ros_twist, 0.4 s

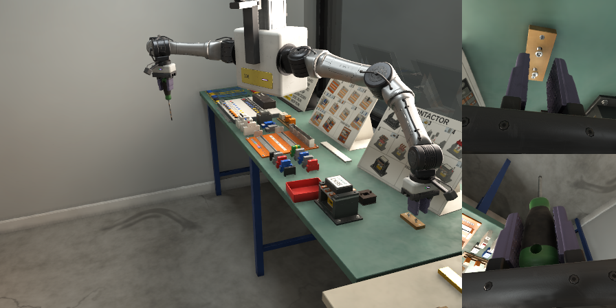R 419 -241 316, 0 0 -100, 49 -87 0, 31. L 204 855 61, 0 0 -100, 92 -40 1, 22. Base. Camera 1296 1376 763, -55 -73 -40, -78 62 -7

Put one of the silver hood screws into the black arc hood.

right_twist: {linear: {x: 0.000, y: 0.000, z: 0.000}, angular: {x: 0.00, y: 0.00, z: 0.00}}
right_gripper: {position: 0.000}
left_twist: {linear: {x: 0.010, y: 0.026, z: -0.063}, angular: {x: 0.00, y: 0.00, z: 0.00}}
left_gripper: {position: 0.022}
cmd_vel: {linear: {x: 0.000, y: 0.000}, angular: {z: 0.000}}
